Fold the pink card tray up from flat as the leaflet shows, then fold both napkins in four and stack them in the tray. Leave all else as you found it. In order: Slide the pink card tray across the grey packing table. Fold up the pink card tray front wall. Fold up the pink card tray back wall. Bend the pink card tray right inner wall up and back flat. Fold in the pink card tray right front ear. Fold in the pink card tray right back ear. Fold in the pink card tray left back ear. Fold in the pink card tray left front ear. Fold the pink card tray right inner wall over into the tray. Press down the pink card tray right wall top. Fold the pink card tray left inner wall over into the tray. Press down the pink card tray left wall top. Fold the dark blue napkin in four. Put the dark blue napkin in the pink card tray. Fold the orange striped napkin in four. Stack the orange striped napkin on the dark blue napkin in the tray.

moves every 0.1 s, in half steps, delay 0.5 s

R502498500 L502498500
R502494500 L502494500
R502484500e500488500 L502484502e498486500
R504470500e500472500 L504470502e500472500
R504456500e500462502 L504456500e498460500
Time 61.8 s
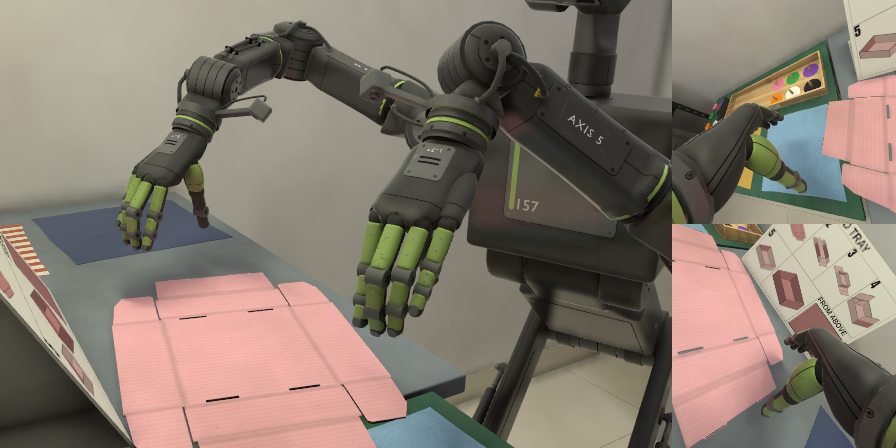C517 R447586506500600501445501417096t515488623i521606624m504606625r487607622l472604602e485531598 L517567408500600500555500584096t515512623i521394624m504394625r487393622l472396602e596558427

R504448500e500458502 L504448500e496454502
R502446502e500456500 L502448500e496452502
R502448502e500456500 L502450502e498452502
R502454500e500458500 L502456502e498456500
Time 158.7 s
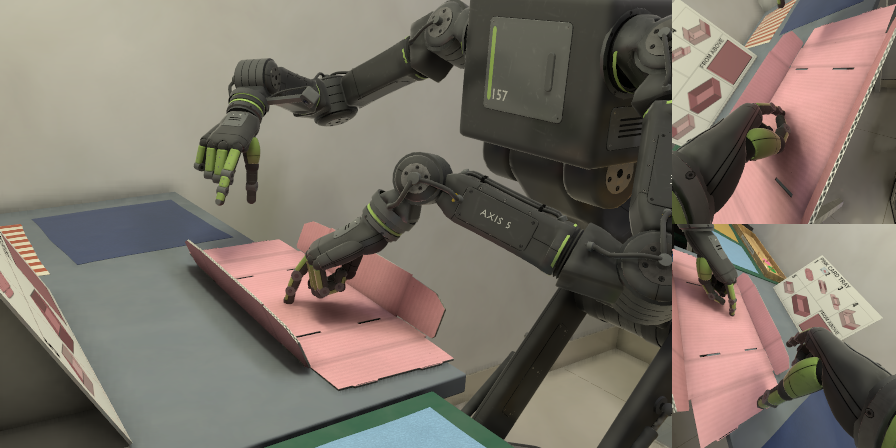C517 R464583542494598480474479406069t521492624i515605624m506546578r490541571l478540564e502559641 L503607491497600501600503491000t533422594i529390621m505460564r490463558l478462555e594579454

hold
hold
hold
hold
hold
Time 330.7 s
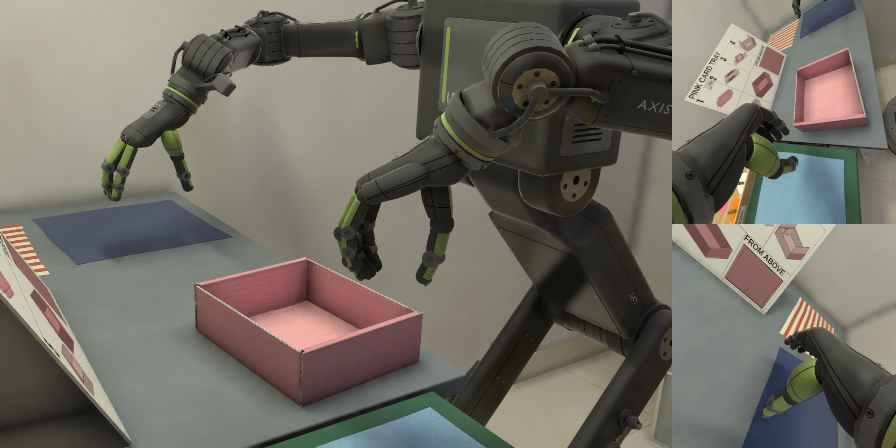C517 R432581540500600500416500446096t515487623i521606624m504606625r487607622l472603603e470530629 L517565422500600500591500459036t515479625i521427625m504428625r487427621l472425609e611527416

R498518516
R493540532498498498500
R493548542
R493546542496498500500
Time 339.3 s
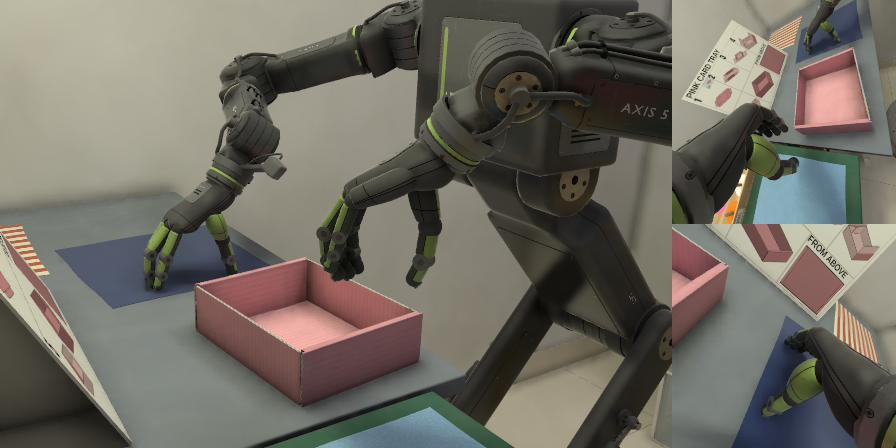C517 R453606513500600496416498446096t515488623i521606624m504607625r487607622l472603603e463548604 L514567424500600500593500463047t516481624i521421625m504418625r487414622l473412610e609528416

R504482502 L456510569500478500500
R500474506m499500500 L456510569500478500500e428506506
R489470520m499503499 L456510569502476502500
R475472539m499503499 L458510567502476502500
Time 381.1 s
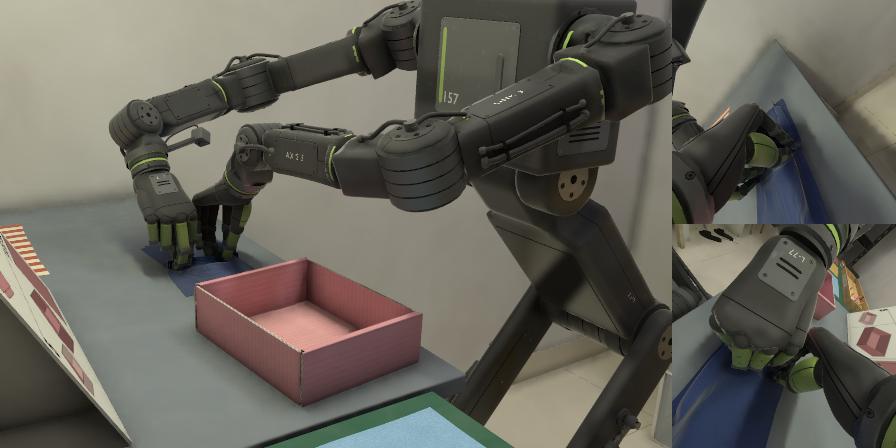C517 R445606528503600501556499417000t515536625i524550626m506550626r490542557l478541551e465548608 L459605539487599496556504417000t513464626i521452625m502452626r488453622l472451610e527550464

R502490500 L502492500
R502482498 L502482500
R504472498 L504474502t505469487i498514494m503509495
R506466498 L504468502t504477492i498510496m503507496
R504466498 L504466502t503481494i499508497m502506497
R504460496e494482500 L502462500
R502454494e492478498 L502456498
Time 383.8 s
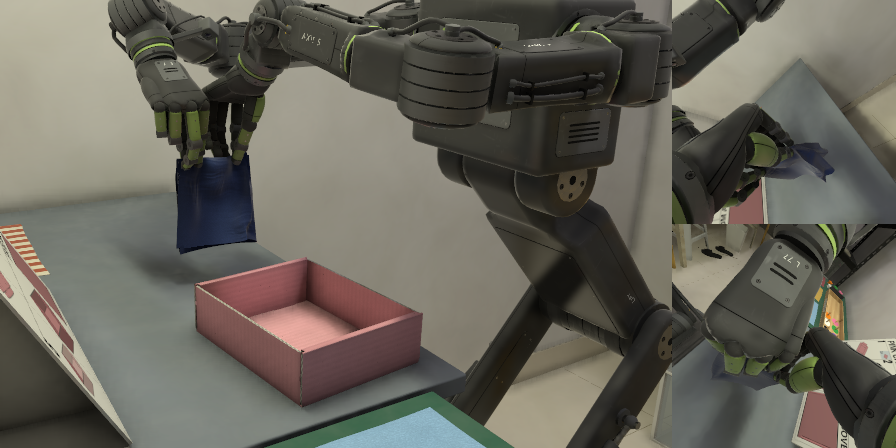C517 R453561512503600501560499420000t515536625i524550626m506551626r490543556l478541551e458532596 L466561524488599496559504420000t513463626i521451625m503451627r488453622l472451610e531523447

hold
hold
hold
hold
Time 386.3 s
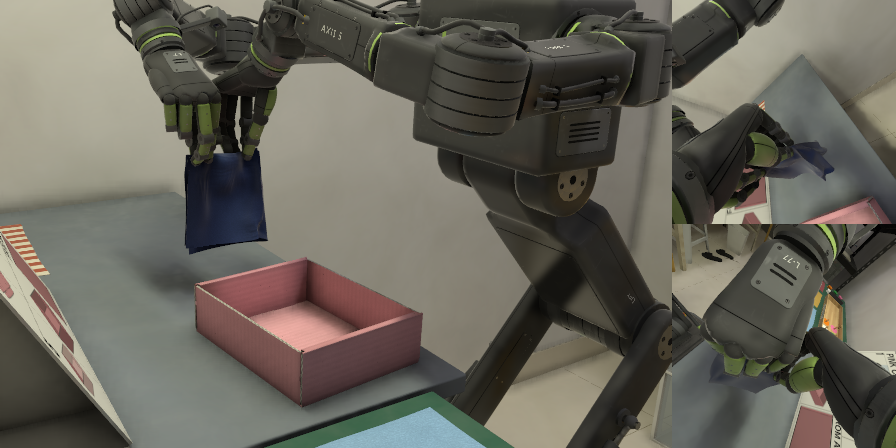C517 R457559502504600501561499421000t515536625i524550626m506551626r490543556l478541551e457530587 L471559515488599495561503421000t513463626i521451625m503451627r488453622l472451610e537524440

R531512463 L533514463
R533514463 L533514463
R533514463 L531514463
R531514463 L531514463
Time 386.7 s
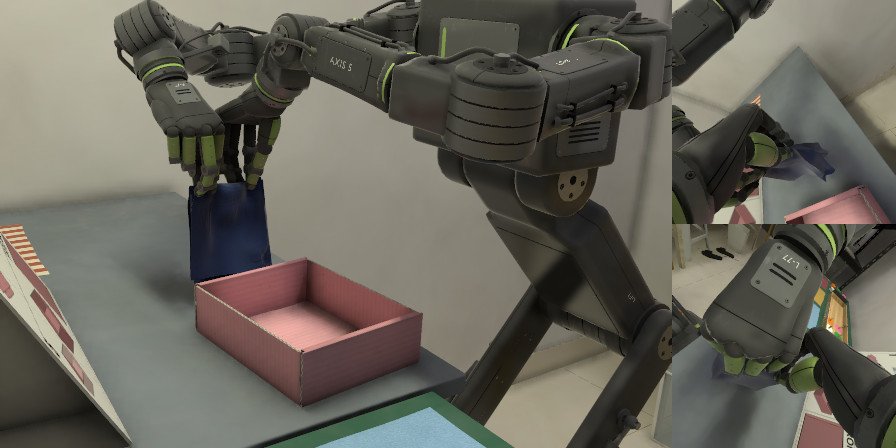C517 R459568496503600502562499422000t515536625i524550626m506551626r490543556l478541551e458534583 L472568509489599495562503422000t513463626i521451625m503451627r488453622l472451610e541530436

R529514465e505502470 L529514465e539504477
R527516467 L529516467e537502479
R527514469 L527516469
R527516469 L527516469
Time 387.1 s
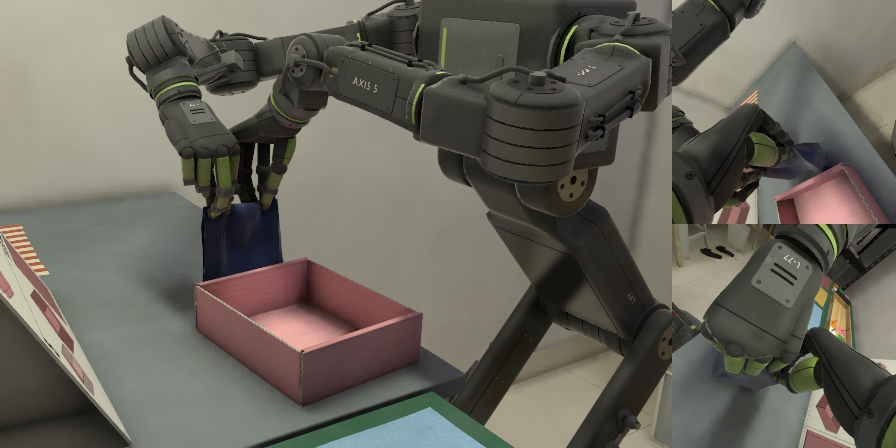C517 R465572488503600501562499422000t515536625i524550626m506551626r490543556l478541551e459537577 L478572501488599495562503422000t513463626i521451625m503451627r488453622l472451610e549533430

R527516469 L527516469
R525518471 L525518471
R525518473 L523520473
R523518475 L521518475
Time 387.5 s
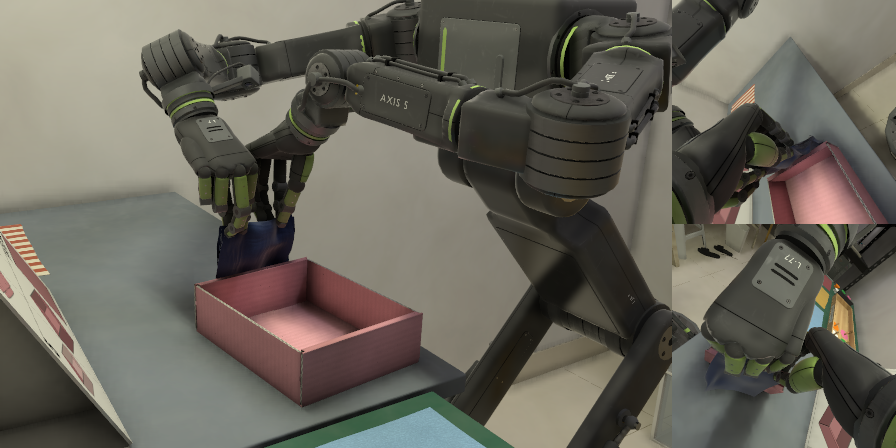C517 R471576480503600502562499422000t515536625i524550626m506551626r490543556l478541551e460537570 L485576493488599495562503422000t513463626i521451625m503451627r488453622l472451610e558534425

R517514479 L519514481
R512510486 L514510486
R508504494 L508504494
hold
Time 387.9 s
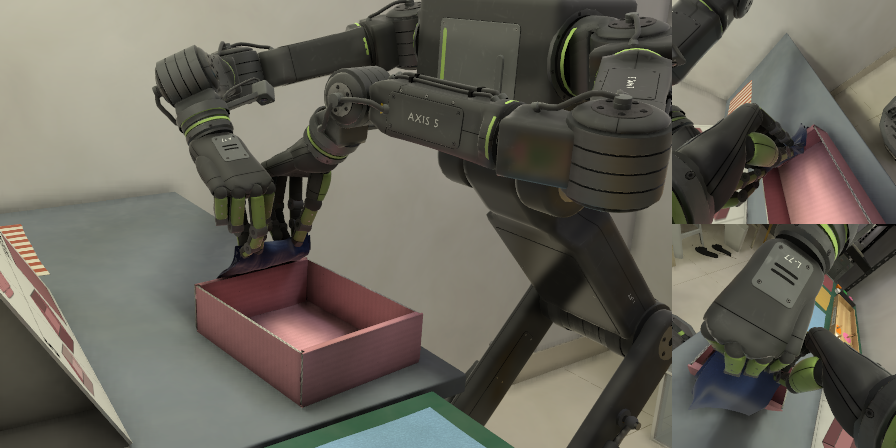C517 R477580473503600501562499422000t515536625i524550626m506551626r490543556l478541551e462540564 L490580487488599495562503422000t513463626i521451625m503451627r488453622l472451610e566536421

L500498504500500500500
hold
hold
hold
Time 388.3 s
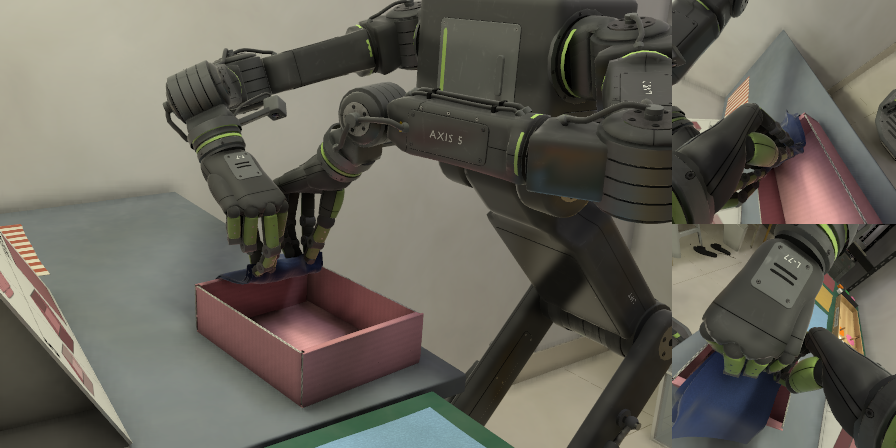C517 R481584469503600501562499422000t515536625i524550626m506551626r490543556l478541551e464542559 L494584482488599495562503421000t513463626i521451625m503451627r488453622l472451610e573538419

R500498504
R498498506 L500498504
hold
hold
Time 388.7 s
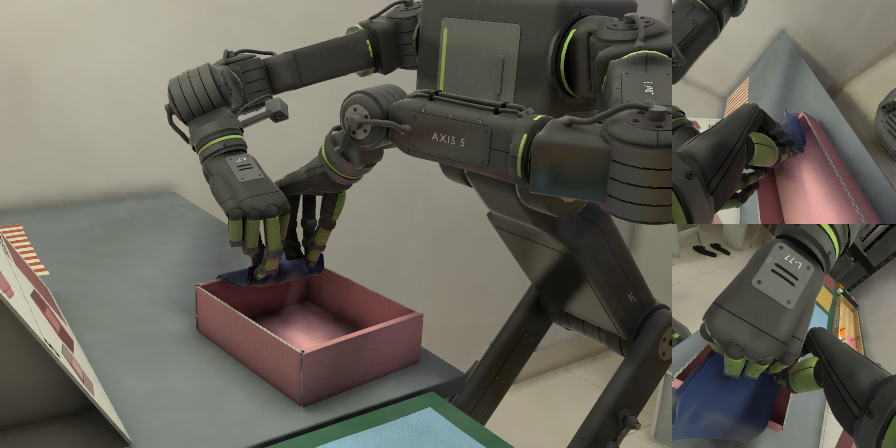C517 R481584468503600501562499422000t515536625i524550626m506551626r490543556l478541551e464542559 L494584482488599495562503422000t513463626i521451625m503451627r488453622l472451610e573538419

hold
R504502498 L504504498
R510506492 L508508492
R514512486 L514514486
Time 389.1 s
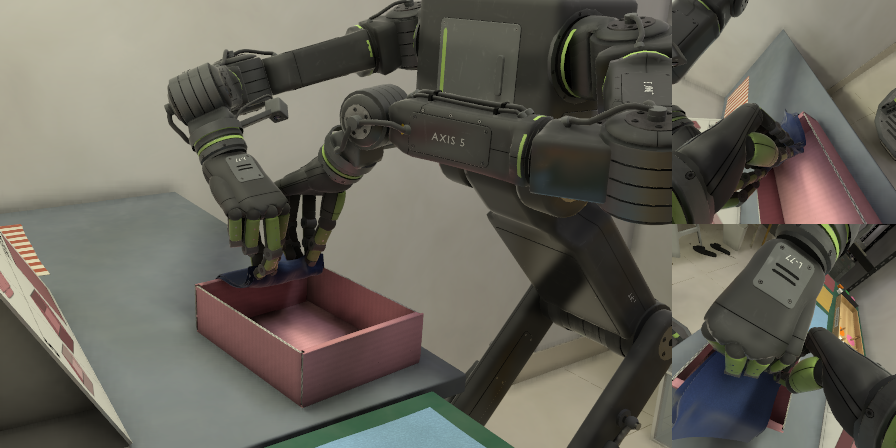C517 R481584469503600501562499422000t515536625i524550626m506551626r490543556l478541551e464542559 L494584482488599495562503422000t513463626i521451625m503451627r488453622l472451610e573538419

R517516481 L517516481
R519518481 L519518481
R517518481 L517518481
R516518484e509502480 L516518484
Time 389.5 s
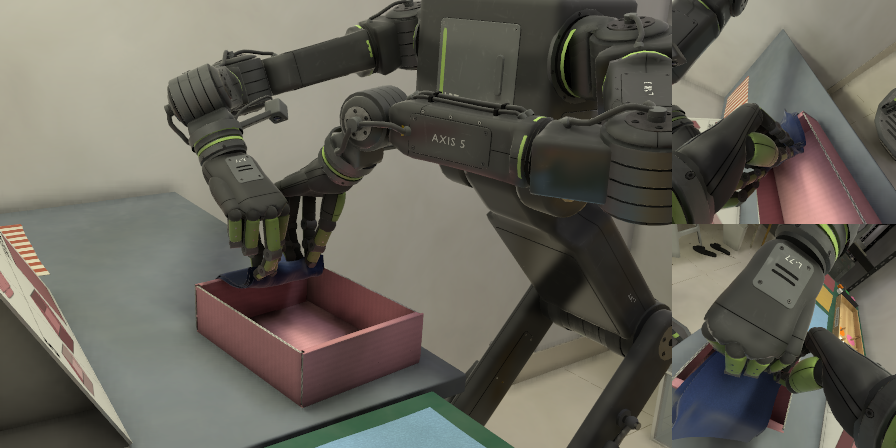C517 R481584468503600501562499422000t515536625i524550626m506551626r490543556l478541551e464542559 L494585481488599495562503422000t513463626i521451625m503451627r488453622l472451610e573538419

R516518484 L514518484
R516516484 L516518486
R514516486 L516518486
R514516486 L514516486
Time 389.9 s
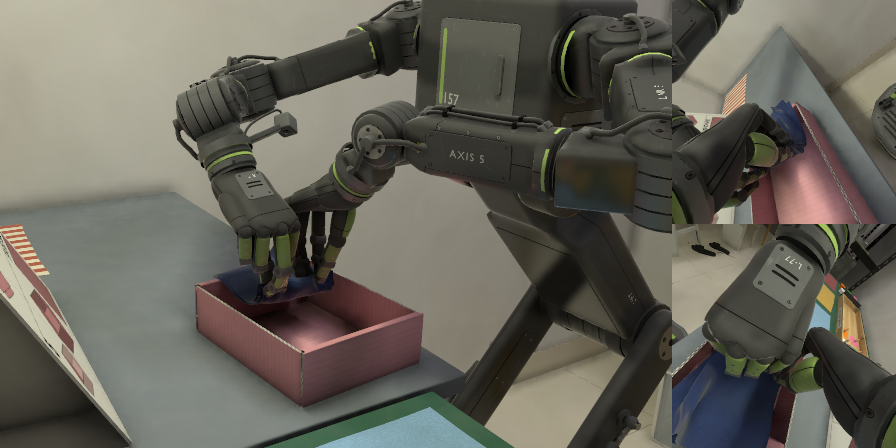C517 R485588464503600501563499422000t515536625i524550626m506551626r490543556l478541551e466544555 L498589477488599495562503422000t513463626i521451625m503451627r488453622l472451610e578539418

R514516488 L514516486
R512516490 L512516490
R510516490 L510516490
R510516490 L510516490
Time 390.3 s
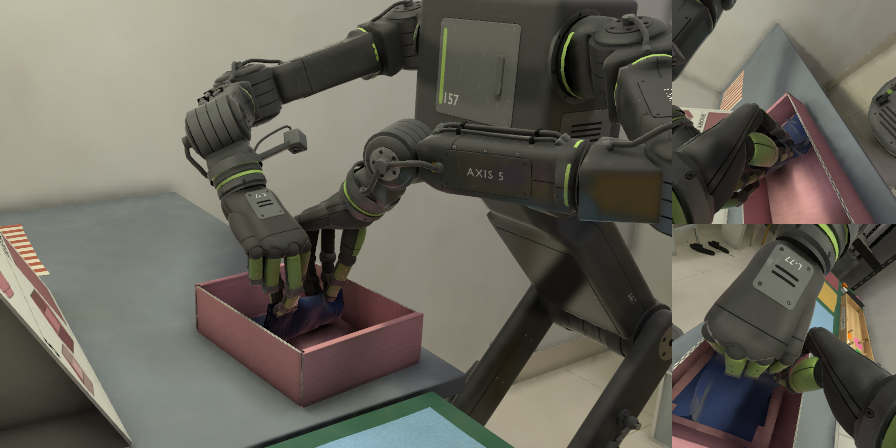C517 R488593460503600501563499422000t515536625i524550626m506551626r490543556l478541551e469545551 L501593473488599495562503421000t513463626i521451625m503451627r488453622l472451610e583540417

R512514490 L510514490
R510514492 L510512492
R508512494 L510512492
R508510494 L508512492
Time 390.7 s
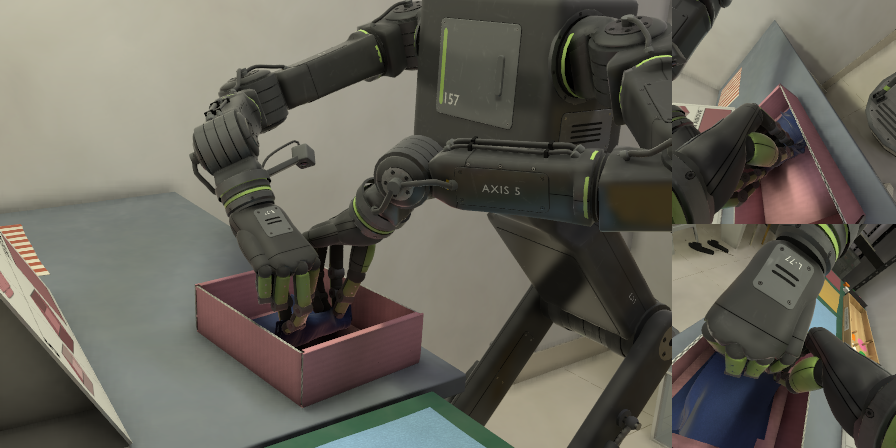C517 R491597457503600501563499422000t515536625i524550626m506551626r490543556l478541551e471547548 L504597470488599495562503421000t513463626i521451625m503451627r488453622l472451610e587541417

R508510494 L508510494
R508508496 L506508496e506494498
R504504498 L504504498
R502500500 L502502500
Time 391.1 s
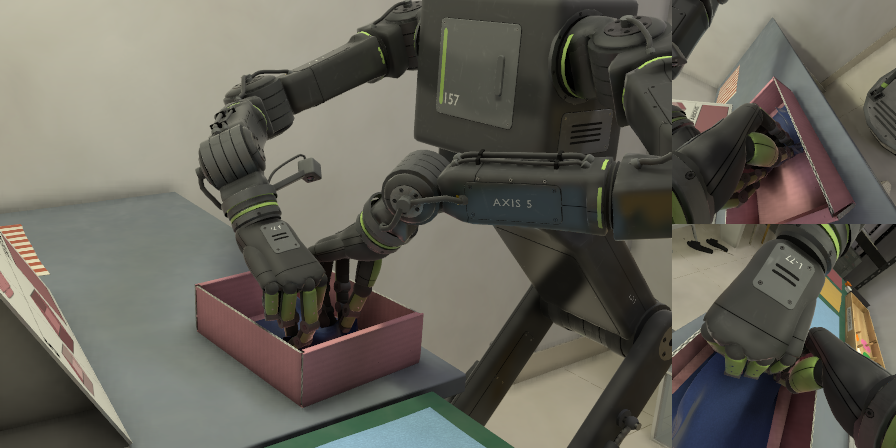C517 R493600454503600501563499422000t515536625i524550626m506551626r490543556l478541551e473549545 L506600467488599495562503421000t513463626i521451625m503451627r488453622l472451610e590542417

Lt504480493
Lt504477492i499512496m502508496
Lt504475490i499513494
R500498502t503532486i495485493 Lt504474489i499514494m501509495
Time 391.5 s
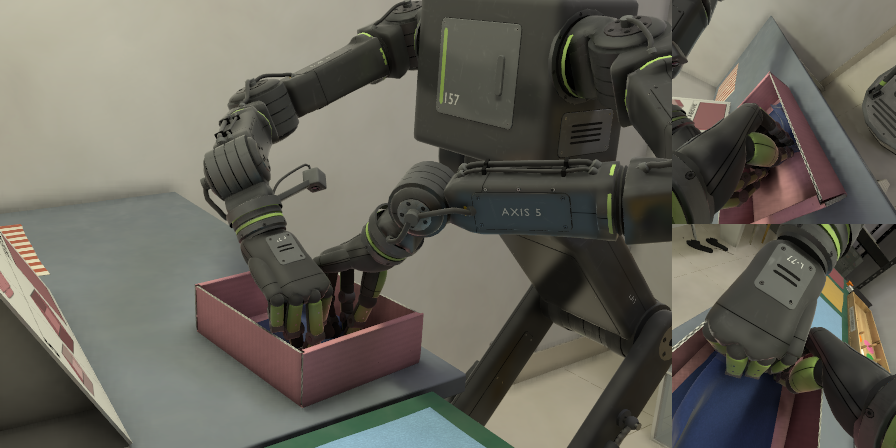C517 R494603452503600501563499422000t515536625i524550626m506551626r490543556l478541551e475550544 L507603465488599495562503421000t513463626i521450625m503451627r488453622l472451610e592542417

Rt502524490i497491496m499492494r500499502l500500501 Lt503481493i499507497m500503497r499496500l499496500
Rt501507497i499505500m500504498r500498506l500499503 L502498502t502497497i498494500m500493498r499489501l499490500
R500496502t499495499i500514501m500512499l500499505 Lt501508499i498486501m501486499r500485501l499482501
R500494502t499491500i500514499m500513500l500499504 L502494504t502511500i499485500m501487499r501490500l500487500
R500488502i499511499m500510501r500500502 L500488504t501511501m501491500r501492499l501494499
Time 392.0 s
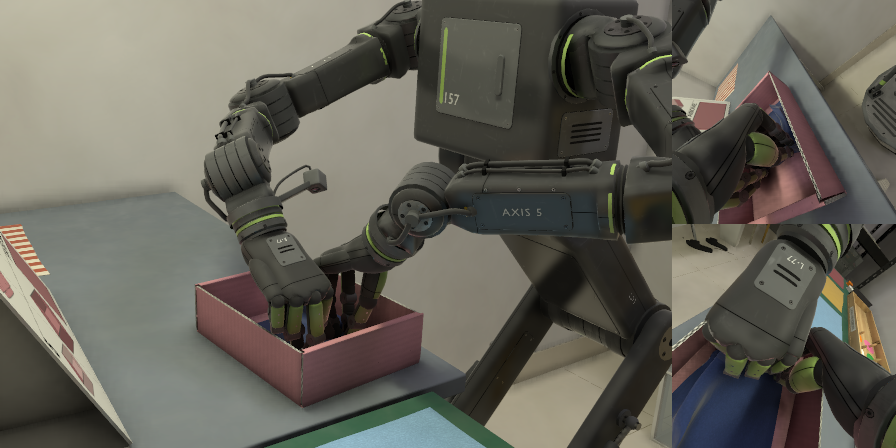C517 R494603452503600501563499422000t515536625i524550626m506551626r490543556l478541551e476550543 L507603465488599495562503421000t513463626i521451625m504450627r488453622l472451610e592542417

R500482504t500496500i499504499m500504500r500500502l500500502 L498482502t500504500i499496499m500497500l501498499
R500480504m500500501r500500502 L498480504
R500478504m500499500r500500502l501500502 L500478504i500501500
R500464504500500498500r500500502 L500464504
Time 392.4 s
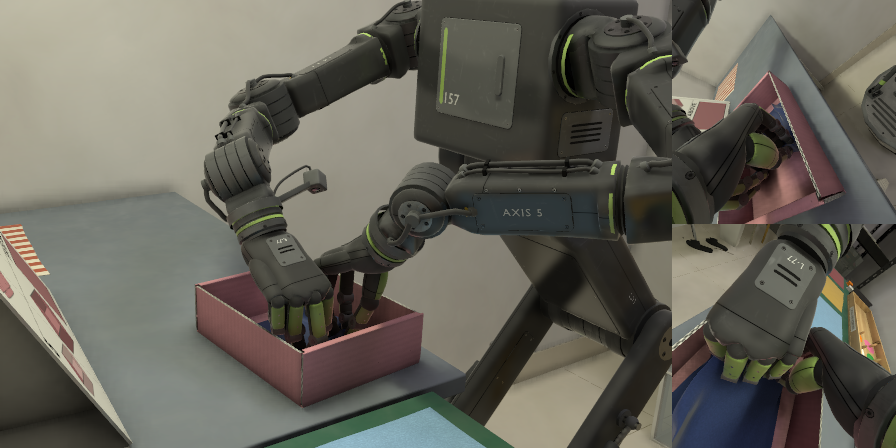C517 R494603452503600501563499422003t516538624i524555626m506556624r490541561l478540554e476550543 L507603465489599495562503421003t514462624i521445626m503443625r487443623l471441610e592542417

R500450504i500499501r500500502 L500452504
R500444504l500499501e488466500 L500446504
R500444506i500499500e488466500 L498444504
R498444506 L498444504
